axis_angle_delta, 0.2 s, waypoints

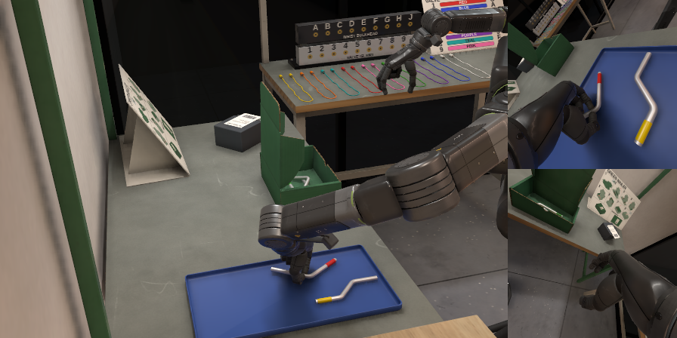R 350 -345 1050, 0 0 -100, 94 35 0, 60, tips 15 9 124, 23 84 125, 7 84 125, -10 40 66, -21 39 60. L 405 399 853, 0 0 -100, -5 100 0, 0, tips 18 -36 105, 19 -55 107, 7 -45 63, -10 -41 57, -22 -42 51. Base. Camera 38 1392 1646, 38 -81 -44, -92 -40 -6

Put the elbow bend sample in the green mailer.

right position: 0.0 0.0 0.0; rotation: 0.13 0.18 0.98 0.4; thumb: 0.0 -0.1 0.0; index: 0.0 0.1 -0.1; middle: 0.0 0.0 0.0; ring: 0.0 0.1 -0.1; little: 0.0 0.0 -0.1
left position: 0.0 0.0 2.3; rotation: -0.48 -0.58 -0.66 0.7; thumb: 0.1 -1.0 -0.6; index: 0.3 1.1 -0.7; middle: 0.0 0.0 -0.1; ring: -0.1 0.0 0.0; little: 0.0 0.0 0.0
base: 0.0 0.1 -0.1
